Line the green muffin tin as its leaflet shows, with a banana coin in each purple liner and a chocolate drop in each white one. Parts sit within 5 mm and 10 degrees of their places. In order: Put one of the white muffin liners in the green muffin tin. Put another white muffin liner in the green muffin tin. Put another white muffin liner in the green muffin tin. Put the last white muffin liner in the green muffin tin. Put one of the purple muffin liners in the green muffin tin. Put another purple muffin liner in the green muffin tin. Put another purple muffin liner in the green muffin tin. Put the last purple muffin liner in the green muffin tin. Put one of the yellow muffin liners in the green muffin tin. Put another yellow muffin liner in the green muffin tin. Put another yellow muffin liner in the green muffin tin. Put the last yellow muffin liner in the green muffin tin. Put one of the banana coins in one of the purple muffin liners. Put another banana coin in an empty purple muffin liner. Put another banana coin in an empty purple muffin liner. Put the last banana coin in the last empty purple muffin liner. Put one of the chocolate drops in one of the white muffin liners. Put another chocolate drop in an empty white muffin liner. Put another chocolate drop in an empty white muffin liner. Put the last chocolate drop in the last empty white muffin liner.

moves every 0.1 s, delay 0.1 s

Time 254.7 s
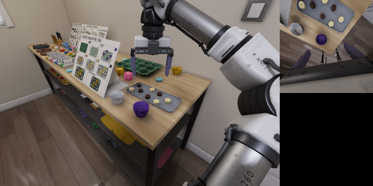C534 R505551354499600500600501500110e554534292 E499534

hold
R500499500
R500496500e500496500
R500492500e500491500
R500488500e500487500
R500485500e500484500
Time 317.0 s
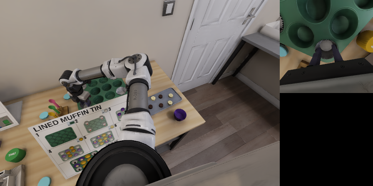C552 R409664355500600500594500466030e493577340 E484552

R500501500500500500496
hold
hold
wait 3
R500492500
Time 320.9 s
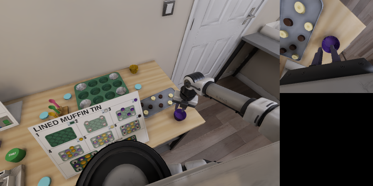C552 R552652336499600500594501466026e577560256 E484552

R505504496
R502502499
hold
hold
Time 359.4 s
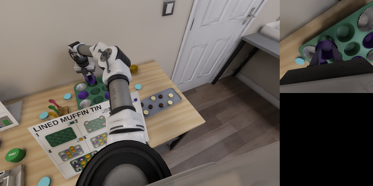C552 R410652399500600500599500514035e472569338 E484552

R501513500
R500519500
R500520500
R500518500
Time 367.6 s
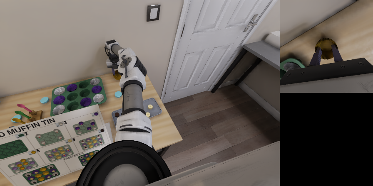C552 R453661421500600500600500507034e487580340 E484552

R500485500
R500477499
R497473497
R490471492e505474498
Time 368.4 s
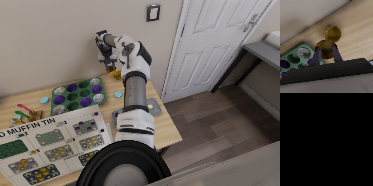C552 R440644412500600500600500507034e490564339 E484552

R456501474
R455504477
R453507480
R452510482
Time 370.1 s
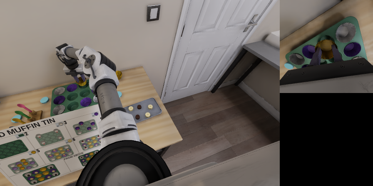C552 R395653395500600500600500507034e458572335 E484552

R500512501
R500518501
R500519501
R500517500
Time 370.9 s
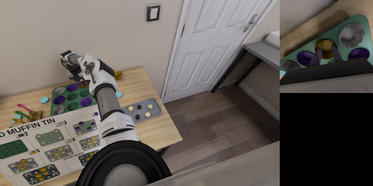C552 R395664396500600500600500507034e456580334 E484552

hold
R500500500500500500492
hold
R500501500
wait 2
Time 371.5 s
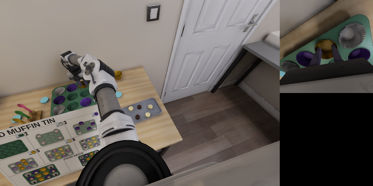C552 R395664396500600500600500507026e456580334 E484552

hold
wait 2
R500493500
R501486500
R506481501
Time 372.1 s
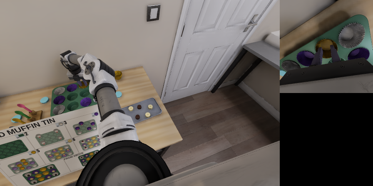C552 R395661396500600500600500507026e457578335 E484552

R512479502
R522482504
R532485506
R540489509
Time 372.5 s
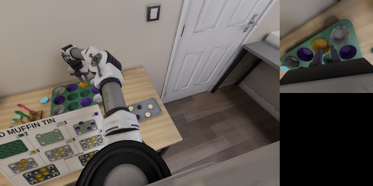C552 R404653397500600500600500507026e467570337 E484552

R544491511
R546492514e531487504
R545493517
R544495519500500499500
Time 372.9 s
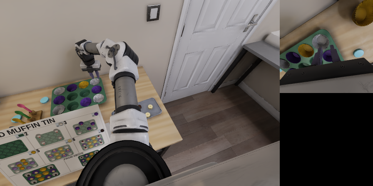C552 R424650403500600500600500507026e482565339 E484552

R543497521
R541498524
R540500525
R535504524
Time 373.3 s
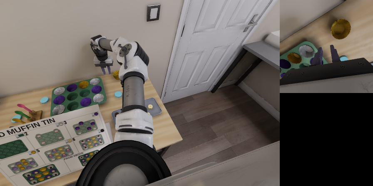C552 R442649413500600500600500507026e489567340 E484552

R529508522
R520510517500500500500
R513511511
R507508506
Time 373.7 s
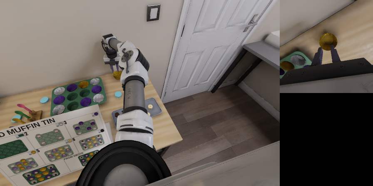C552 R452653420500600500600500507026e488574340 E484552

R504505503
hold
hold
hold
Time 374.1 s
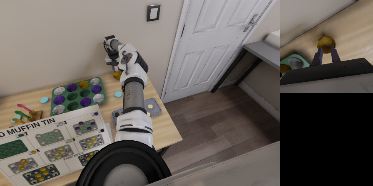C552 R453654421500600500600500507026e488575340 E484552

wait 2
R499507501
R499514501
R499516501
R500514501
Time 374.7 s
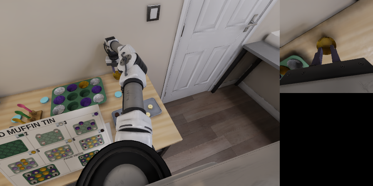C552 R453658421500600500600500507026e486579340 E484552

R500510500
R500506500500500500510
R500503500
hold
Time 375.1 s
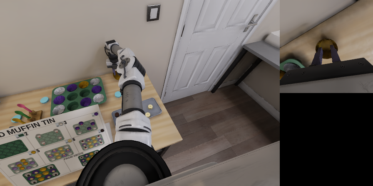C552 R453662421500600500600500507026e485581340 E484552

hold
hold
hold
R500493500
R500485500
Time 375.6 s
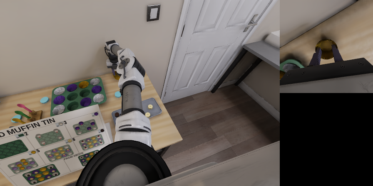C552 R453662421500600500600500507035e486580340 E484552

R500477499
R498473498
R492470493
R483470487e505471497
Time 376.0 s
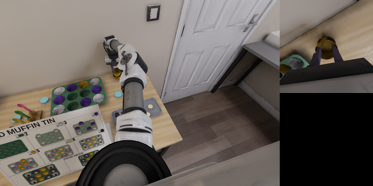C552 R452651421500600500600500507035e489572340 E484552

R472477479
R464488472
R460497469
R459501470
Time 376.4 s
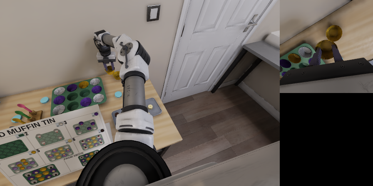C552 R439643411500600500600500507035e488562339 E484552

R459503469
R459504469
R460505469
R459506469e479495497
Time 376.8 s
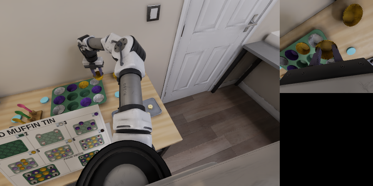C552 R420645398500600500600500507035e482560338 E484552

R459507470
R459507469
R460507469
R460507470
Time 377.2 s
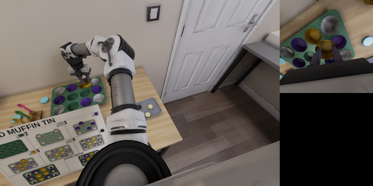C552 R405647386500600500600500507035e474559337 E484552

R463507473
R468507476
R476507481
R483506487
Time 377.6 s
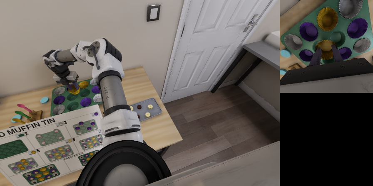C552 R387651373500600500600500507035e462562335 E484552

R490504493
R495502497
R498501498
hold
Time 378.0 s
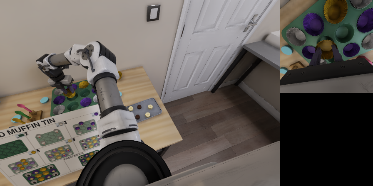C552 R383652370500600500600500507035e460563334 E484552

hold
hold
hold
R500506501e499501499
R499513500500500501500e498505500
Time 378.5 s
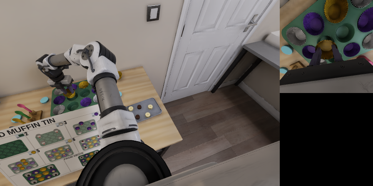C552 R383653370500600500600500507035e459563334 E484552

R499518500e496509501
R500520500
R500517500
R500513500
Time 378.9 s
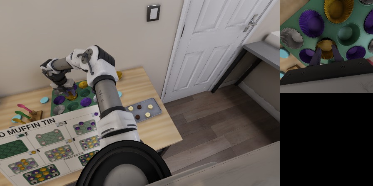C552 R383660370499600500600501507035e459566334 E484552

R500509500
R500505500
R500502500
hold
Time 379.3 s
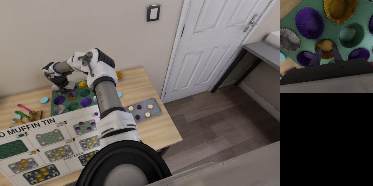C552 R383664370499600500600501507035e458569334 E484552

R500500500500500500490
hold
R500501500
hold
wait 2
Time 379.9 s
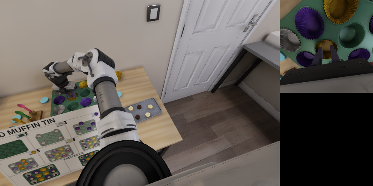C552 R383664370499600500600501507025e458569334 E484552

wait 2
R500492500
R501484501
R506479505
R513479510
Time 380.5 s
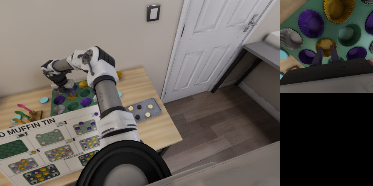C552 R384658371499600500600501507025e460566335 E484552

R524484517
R533490524
R539494529
R542495532
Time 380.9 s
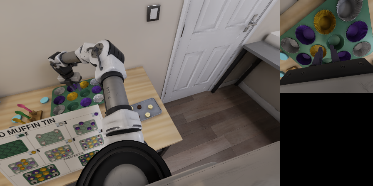C552 R395653379499600500600501507025e467563336 E484552

R543494533e525497504
R544494533
R544495533
R544496533
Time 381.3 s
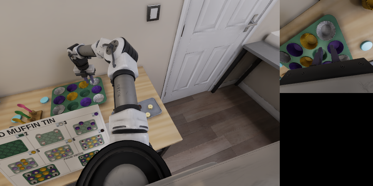C552 R417650395499600500600501507025e481562339 E484552

R543496533
R543497533
R544499533
R543500533
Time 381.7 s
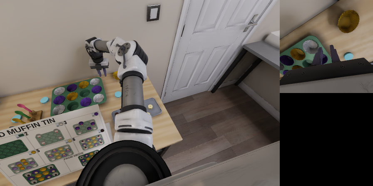C552 R433649407499600500600501507025e487565339 E484552

R539504529
R533509525
R523513518
R514514511
